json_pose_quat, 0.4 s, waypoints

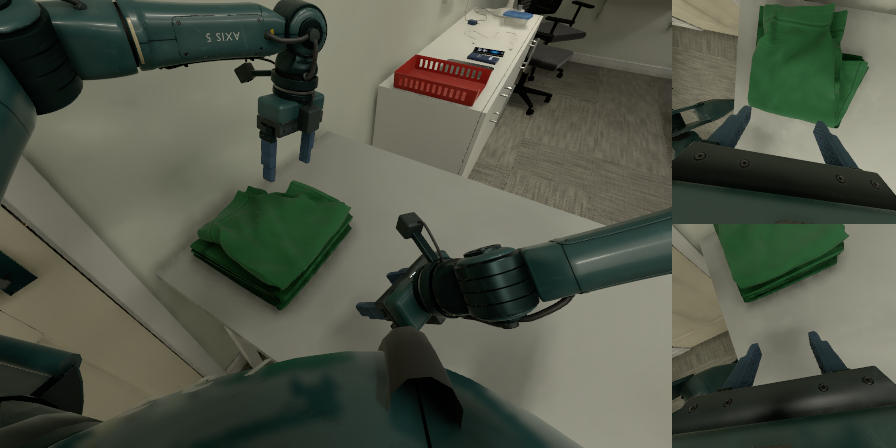R 350 -4 931, 31 48 -82, 84 -54 0, 67. L 515 191 1033, -17 14 -98, 91 -35 -21, 88. Base. Head 12 48. Camera 106 16 1358, 65 14 -74, 21 -98 0
{"right": {"position": [0.350, -0.004, 0.931], "rotation": [0.145, -0.837, -0.458, -0.261], "gripper": 0.067}, "left": {"position": [0.515, 0.191, 1.033], "rotation": [0.106, -0.822, -0.558, 0.033], "gripper": 0.088}, "base": [0.000, 0.000, 0.000], "head": [0.209, 0.839]}

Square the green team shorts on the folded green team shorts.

{"done": true}
